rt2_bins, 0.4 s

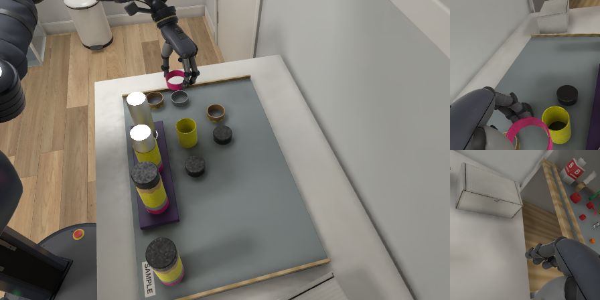R 465 -197 253, 0 0 -100, 100 0 0, 96, tips 15 -12 123, 21 106 124, 4 106 125, -13 107 122, -28 104 102. L 343 505 189, -11 -31 -94, -94 34 0, 53, tips 15 -13 124, 24 -81 125, 6 -82 125, -10 -43 56, -22 -41 51. Base. Camera 604 -95 772, -11 56 -83, 98 22 2

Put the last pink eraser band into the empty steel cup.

0 128 128 128 128 128 128 0 128 128 128 128 128 128 128 128 128 128 128 128 128 128 128 92 76 165 128 128 128 153 128 128 128 128 128 128 128 128 128 128 128 128 128 128 128 128 128 128
